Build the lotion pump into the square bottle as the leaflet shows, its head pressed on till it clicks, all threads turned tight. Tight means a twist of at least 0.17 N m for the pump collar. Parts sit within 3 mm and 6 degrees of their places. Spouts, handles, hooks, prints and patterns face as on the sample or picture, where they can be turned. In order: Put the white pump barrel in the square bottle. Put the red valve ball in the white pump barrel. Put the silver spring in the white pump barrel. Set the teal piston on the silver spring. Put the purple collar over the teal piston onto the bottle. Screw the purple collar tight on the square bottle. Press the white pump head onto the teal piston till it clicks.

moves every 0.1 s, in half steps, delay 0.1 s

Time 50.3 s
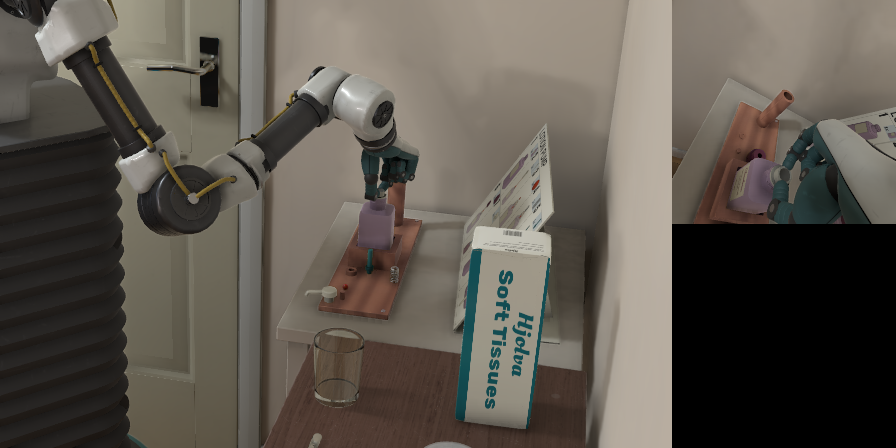C524 R529673675502600503545496589006t518532606i518561608m506545562r490543555l478542551e455651612

hold
Rt500504498i501495498
Rt500501499i500498499
Rt500499500i500501500
Rt500496500i500503500
Rt499494500i499505500
Rt499492501i499508499m500499505r500498504l500499504
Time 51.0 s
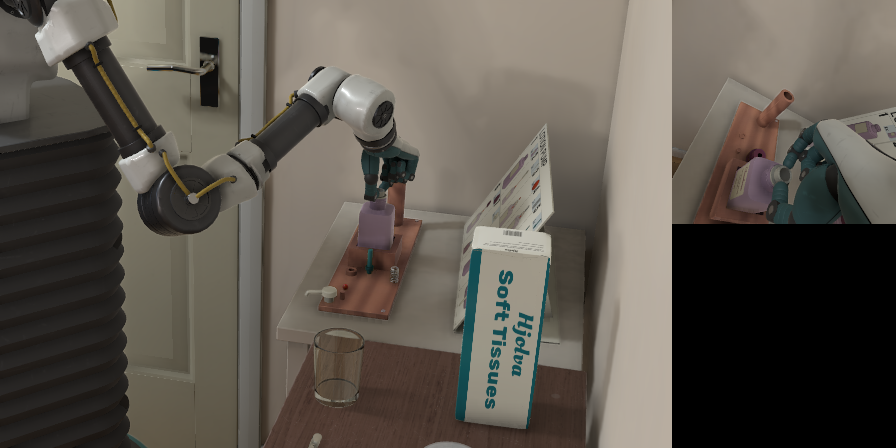C524 R529673675502600503545496589009t518529606i518563608m506545562r490543555l478542551e455651612

Rt499497500i499508499m500499506l500499503
Ri500504500m500500506r500498507l501498506
R498492500i500500501m500500506l500499503
R495478495500504500500i500498500m500500506r500500502l500500503
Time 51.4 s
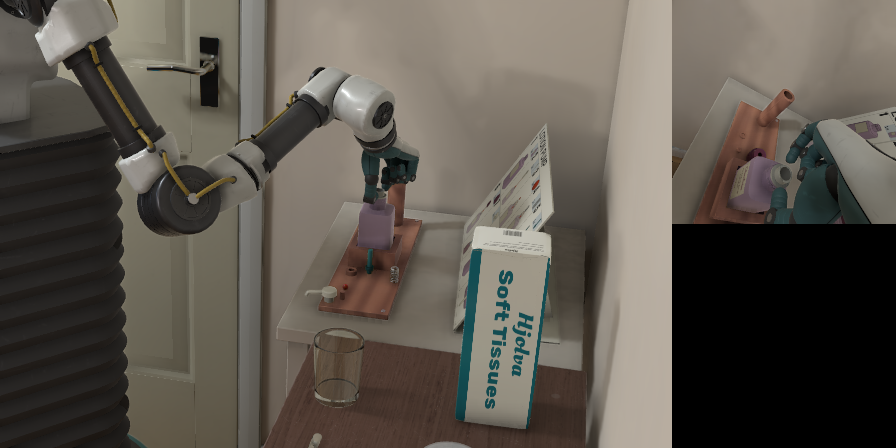C524 R529673675502600503545496589017t517525606i517570608m506544569r490541561l478540556e455651612

R492462487498510500500r500500502l500500502
R484466470498522502500r500500502
R477478457500532502500m500500501r500499503
R476492451500538502500r500500502l501500501
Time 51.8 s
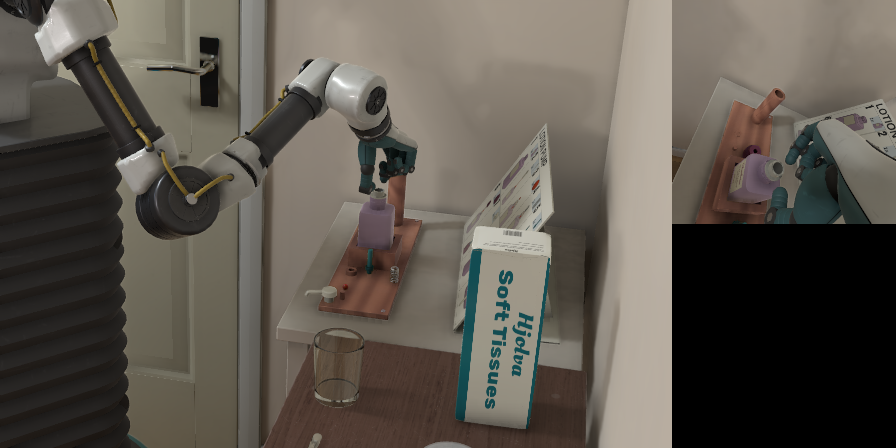C524 R527668670502600502554497584016t517525606i517569607m506544574r490541564l478540558e455650608

R476500451500540502500
R477512455498540502500r500500501
R479524459498540500500
R480534463498540500500
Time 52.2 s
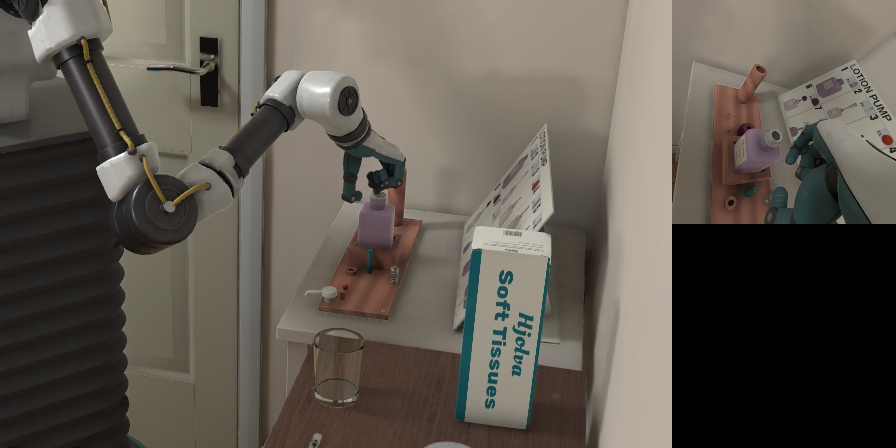C524 R523670660501600502575498566016t517525606i517569607m506544574r490540566l479540559e448649596

R480540463498540502500
R482542466498538502500
R482542466498538502500
R482544466498540502500
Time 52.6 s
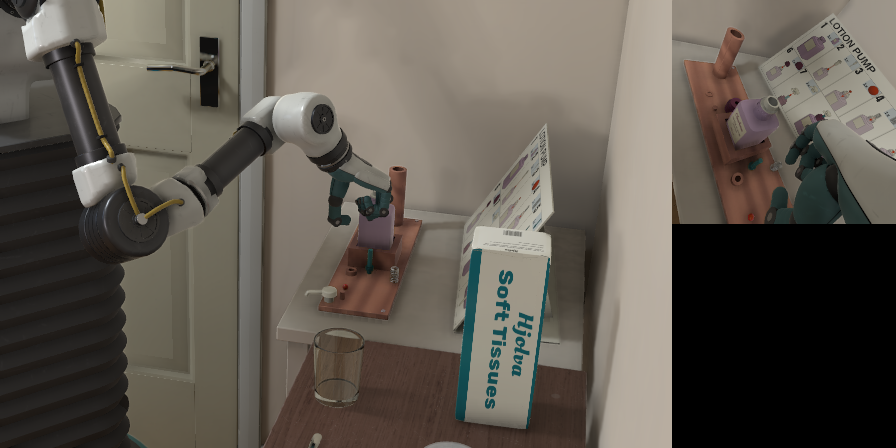C524 R519679652500600501592499540016t517525606i517569607m506544574r490540566l479540559e436653594

R484544468500538500500
R487546476500528500500
R490544483498518500500
R495526493498510500500
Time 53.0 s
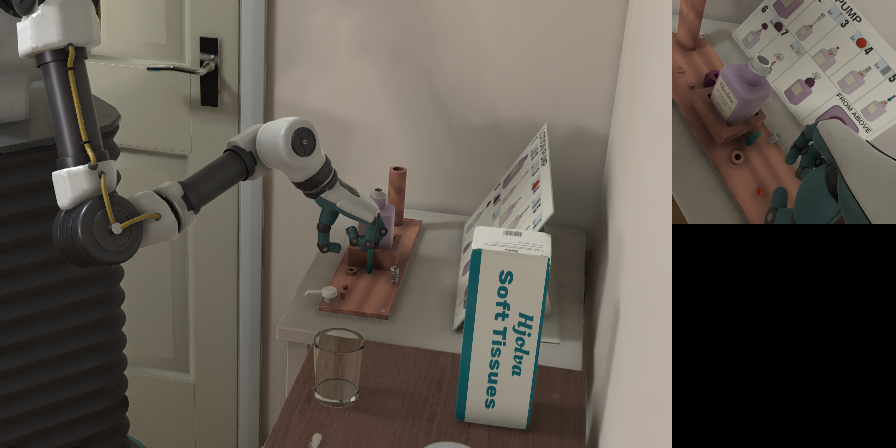C524 R517688647500600501598500521016t517525606i517569607m506544574r490540566l479540559e430655595

hold
R500498502
hold
hold
R498510500
